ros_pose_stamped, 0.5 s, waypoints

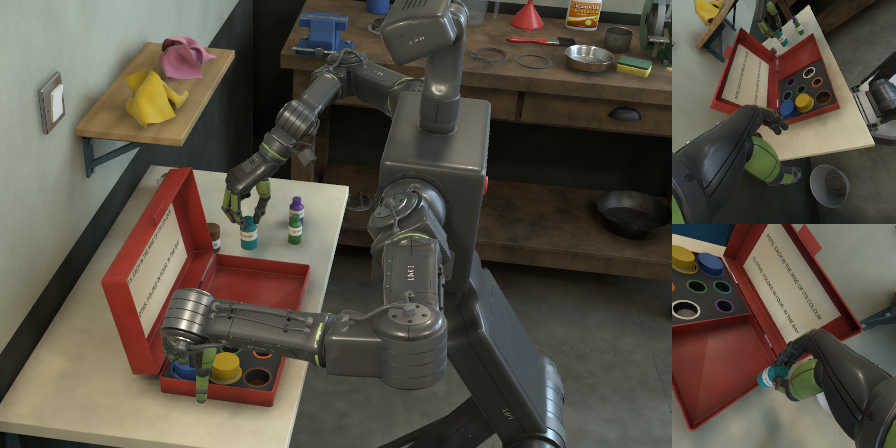R 376 -99 974, 1 0 -100, 82 57 0, 14, tips 15 31 124, 24 58 126, 6 60 125, -10 43 56, -22 42 51. L 321 400 1004, 1 1 -100, -35 94 0, 63, tips 15 -8 125, 24 -85 126, 7 -86 126, -10 -40 66, -22 -39 60. Base. Camera -25 1432 1965, 12 -84 -53, -98 -17 5
right_pose: {position: {x: 0.3764, y: -0.0991, z: 0.9745}, orientation: {x: 0.463, y: 0.887, z: 0.001, w: 0.003}}
right_gripper: {position: 0.0136}
right_thumb: {thumb_x: 0.0146, thumb_y: 0.0308, thumb_z: 0.1239}
right_index: {index_x: 0.0240, index_y: 0.0584, index_z: 0.1256}
right_middle: {middle_x: 0.0060, middle_y: 0.0604, middle_z: 0.1249}
right_ring: {ring_x: -0.0101, ring_y: 0.0429, ring_z: 0.0562}
right_little: {little_x: -0.0218, little_y: 0.0417, little_z: 0.0507}
left_pose: {position: {x: 0.3210, y: 0.4003, z: 1.0038}, orientation: {x: -0.178, y: 0.984, z: 0.002, w: 0.007}}
left_gripper: {position: 0.0626}
left_thumb: {thumb_x: 0.0146, thumb_y: -0.0079, thumb_z: 0.1245}
left_index: {index_x: 0.0240, index_y: -0.0853, index_z: 0.1256}
left_middle: {middle_x: 0.0065, middle_y: -0.0857, middle_z: 0.1258}
left_ring: {ring_x: -0.0098, ring_y: -0.0400, ring_z: 0.0660}
left_little: {little_x: -0.0216, little_y: -0.0393, little_z: 0.0596}
base: {forward: 0.0000, left: 0.0000, turn_left: 0.000}

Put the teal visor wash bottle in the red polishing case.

right_pose: {position: {x: 0.3715, y: 0.0652, z: 0.9736}, orientation: {x: 0.337, y: 0.941, z: 0.002, w: 0.004}}
right_gripper: {position: 0.0000}
right_thumb: {thumb_x: 0.0160, thumb_y: 0.0402, thumb_z: 0.1213}
right_index: {index_x: 0.0227, index_y: 0.0517, index_z: 0.1229}
right_middle: {middle_x: 0.0059, middle_y: 0.0571, middle_z: 0.1233}
right_ring: {ring_x: -0.0102, ring_y: 0.0431, ring_z: 0.0561}
right_little: {little_x: -0.0212, little_y: 0.0413, little_z: 0.0512}
left_pose: {position: {x: 0.3211, y: 0.4005, z: 1.0034}, orientation: {x: -0.178, y: 0.984, z: 0.001, w: 0.007}}
left_gripper: {position: 0.0628}
left_thumb: {thumb_x: 0.0148, thumb_y: -0.0074, thumb_z: 0.1246}
left_middle: {middle_x: 0.0065, middle_y: -0.0859, middle_z: 0.1258}
left_ring: {ring_x: -0.0099, ring_y: -0.0401, ring_z: 0.0655}
left_little: {little_x: -0.0213, little_y: -0.0393, little_z: 0.0596}
base: {forward: -0.0001, left: -0.0001, turn_left: 0.000}
